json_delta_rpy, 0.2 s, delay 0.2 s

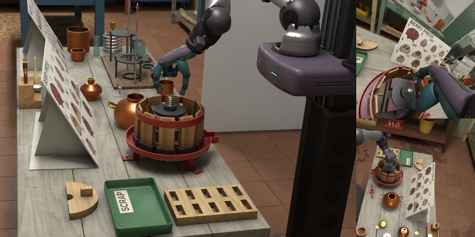R 431 3 216, 0 0 -100, 90 -45 0, 50, tips 15 14 124, 24 79 125, 6 80 125, -10 40 66, -21 39 60. Base. Camera 832 1543 799, -25 -89 -39, -97 24 6

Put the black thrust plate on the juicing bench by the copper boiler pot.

{"arm": {"position": {"x": 0.4, "y": 0.1, "z": -10.0}, "grip": 0.53}}
